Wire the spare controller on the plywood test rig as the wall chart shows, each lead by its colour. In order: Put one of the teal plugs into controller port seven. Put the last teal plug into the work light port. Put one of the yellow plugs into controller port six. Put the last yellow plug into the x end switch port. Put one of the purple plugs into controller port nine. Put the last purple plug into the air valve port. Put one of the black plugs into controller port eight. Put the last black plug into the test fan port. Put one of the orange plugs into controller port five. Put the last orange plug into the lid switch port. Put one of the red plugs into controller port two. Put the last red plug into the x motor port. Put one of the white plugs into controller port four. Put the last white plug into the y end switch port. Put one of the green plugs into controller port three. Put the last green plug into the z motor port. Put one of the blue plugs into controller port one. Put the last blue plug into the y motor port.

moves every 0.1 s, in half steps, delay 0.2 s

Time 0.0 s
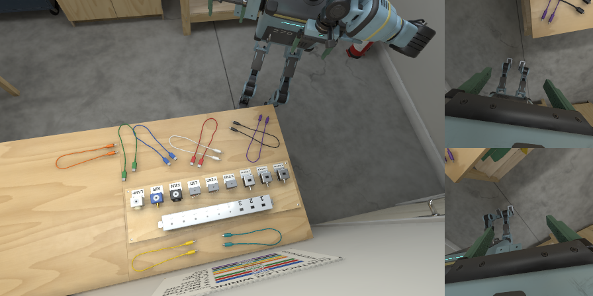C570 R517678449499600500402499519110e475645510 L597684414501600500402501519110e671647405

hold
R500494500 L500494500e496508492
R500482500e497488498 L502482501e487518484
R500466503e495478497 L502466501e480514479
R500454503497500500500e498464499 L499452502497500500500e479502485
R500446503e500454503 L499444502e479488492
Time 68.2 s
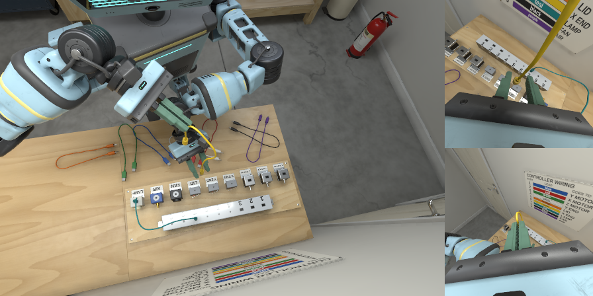C570 R490616303576550459452500412003e388630304 L498689295535572441417494444023e544646371

hold
R498502499 L500500497500502500500
R500512490500502500500 L503500485503514500500
R500528476500504500500 L507502469510526500500
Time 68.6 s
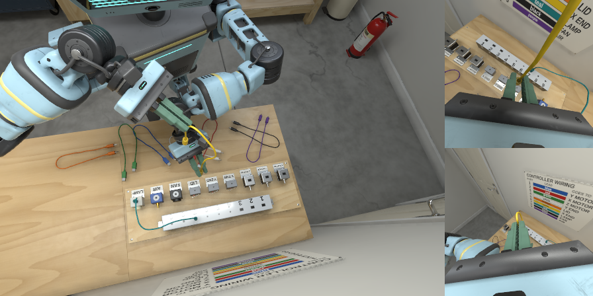C570 R490616303576550459452500412003e388630304 L498689295535572440417494444012e544646371

R501552457500508500500 L513510443514544500500
R501572440499512502500e480532491 L516518421514558500500
R500578434499512502500 L518530415509564501500
R497576434500512500500 L516538421504564501500
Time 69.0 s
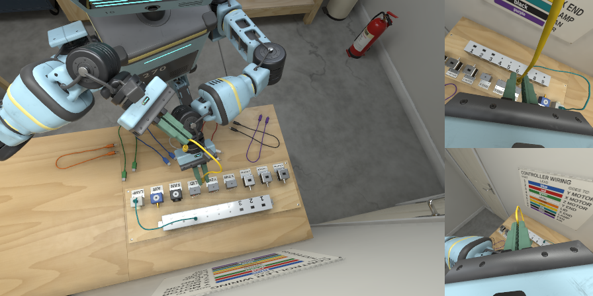C570 R490624296574550456448500414003e386634303 L500691286520577440406498466012e546648371

R498576440500512500500 L511552435499562502500
R498572440500512500500 L507560444494562501500
R499574438500512500500 L507572456490558500500e498564496
R499578436500512500500 L502580465487554501500e492568497
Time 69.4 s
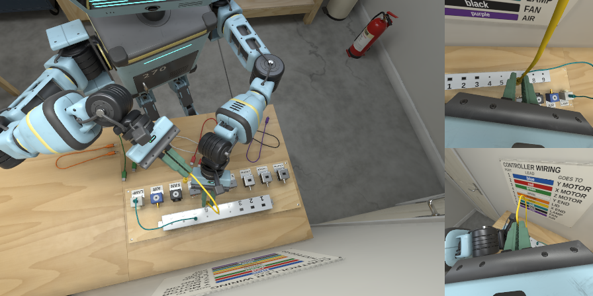C570 R490641282569551449441500419003e382643301 L503701270491579440401498513012e547659370

R499572438498512499500 L502582477489544502500e490568498
R499564446498512499500 L499576487492528501500
R499548460 L499556494494514501500
R497530476500504500500 L498536499
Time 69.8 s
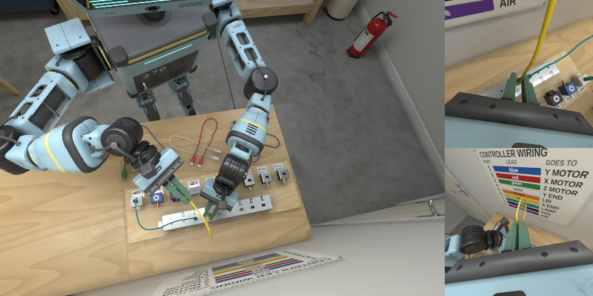C570 R490657269565550443434500425003e381651299 L504718264468575442412499547012e546673369

R498514489500504500500 L500518500
hold
hold
R500500500
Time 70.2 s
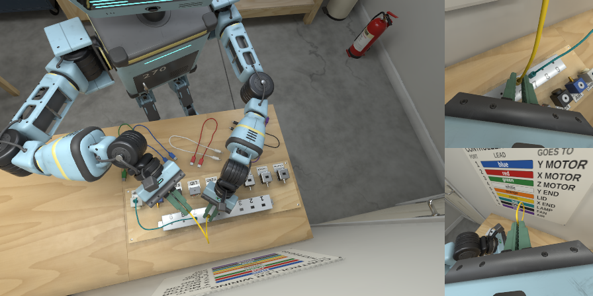C570 R490662264563550440431500427003e381655298 L504724263466574442414500550012e544680369

hold
hold
hold
L496504502500500497500
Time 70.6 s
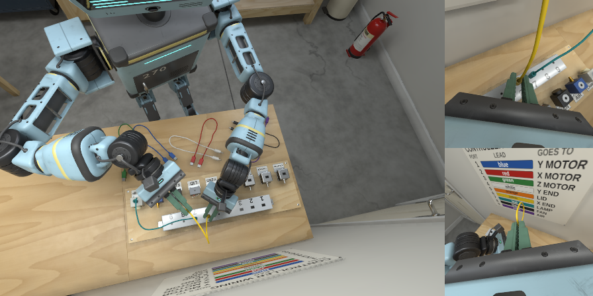C570 R490662264563550440431500427003e381655298 L504725263466574442414500550012e544680369

L495508504499500494500
L496510502499500494500
L500512500
L500512500
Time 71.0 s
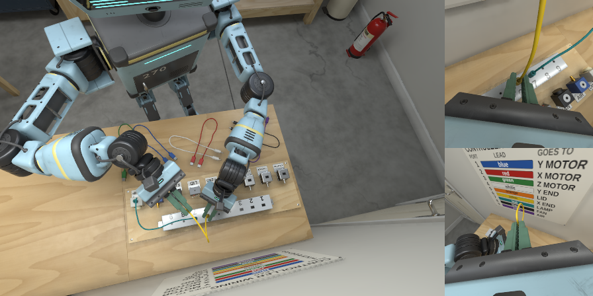C570 R490662264563550440431500427003e381655298 L503726264468574442414502550012e544680369

L500510500
L500508500
L500510500
hold
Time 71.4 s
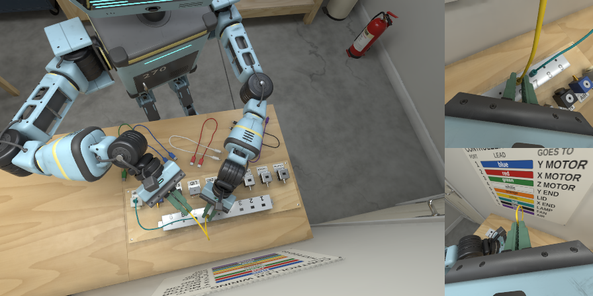C570 R490662264563550440431500427003e381655298 L503728264468575442414503550012e544681369

hold
hold
L500510500
L500514500503500500500
L500520500504500498500
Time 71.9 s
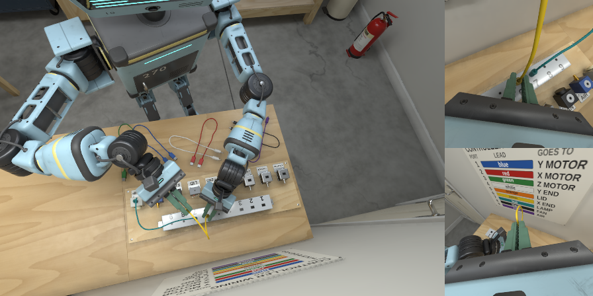C570 R490662264563550440431500427003e381655298 L503728264468574441414503550012e543681370

L500522500
L500528500
L501532498
hold
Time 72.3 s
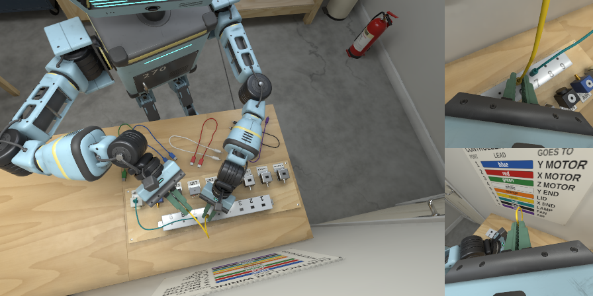C570 R490662264563550440431500427003e381655298 L503729264468575442414503551012e543682369

L502522501
L502514501
L500506500501500498500
L500504500
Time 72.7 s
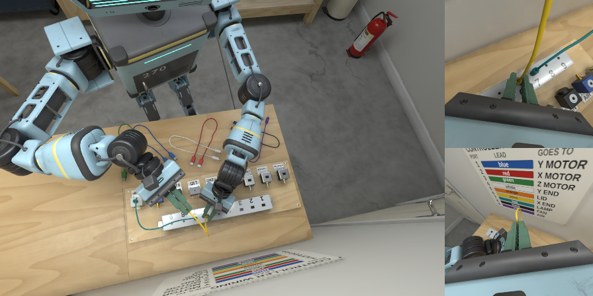C570 R490662264563550440431500427003e381655298 L503731264468574441414503550012e542683369

hold
hold
hold
L500504500502500501517
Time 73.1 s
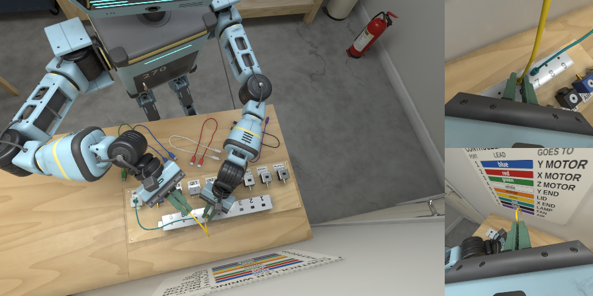C570 R490662264563550440431500427003e381655298 L503731264468575441414503551012e543683369

hold
hold
hold
L502498501
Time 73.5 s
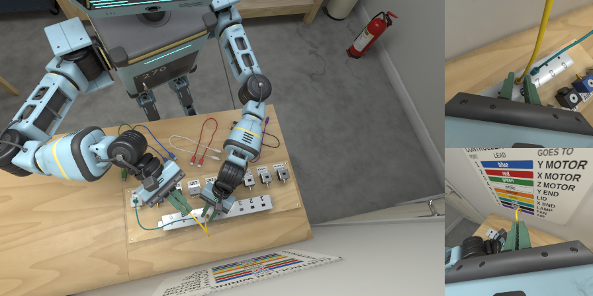C570 R490662264563550440431500427003e381655298 L503731264468575442414502550028e543683369

L506488509
L511476520e534480514
L521454537
R500502503 L526438550
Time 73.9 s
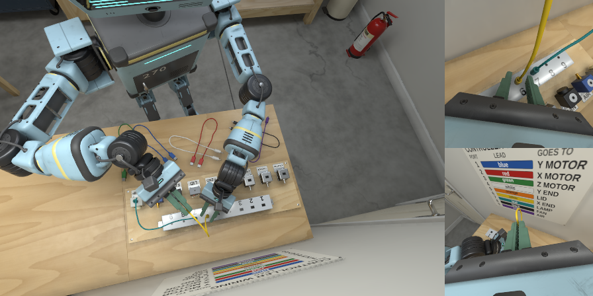C570 R490662264563550440431500427003e381655298 L503730264468575442414502551029e544682370

R501506516 L532430556501504498500
R502508533e499492502 L528428558501508498513
R504514561 L519426560503518500500
R506518582 L508428559504530501518
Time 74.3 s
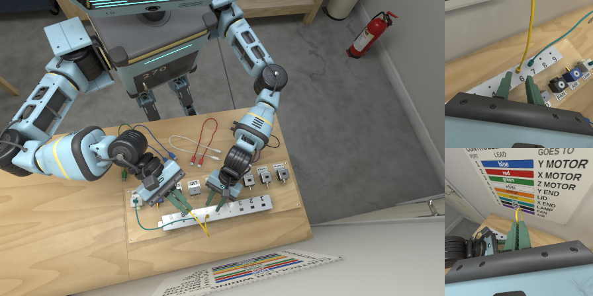C570 R490663265563550440431500427003e381655298 L509718274468575442414503551029e557675377

R505522584 L488428560504536501500e527472521
R504516571 L467432558502538501500e515474513
R503512551 L454438551500540503500e505482506
R503506531 L456448542499536504500
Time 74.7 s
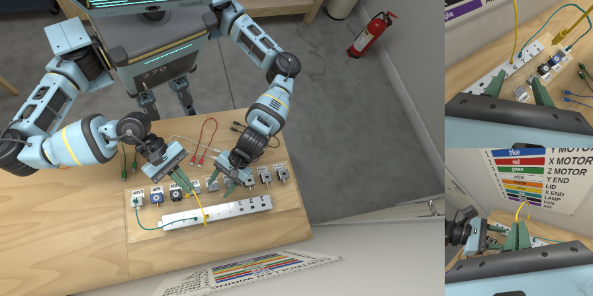C570 R491666281563550440431500427003e383655298 L510702287458576450425502566056e566669383

R502506514 L465466529499528504500
L476478517500520503500
R500500500 L490490508499512502500
L498498503499504502500
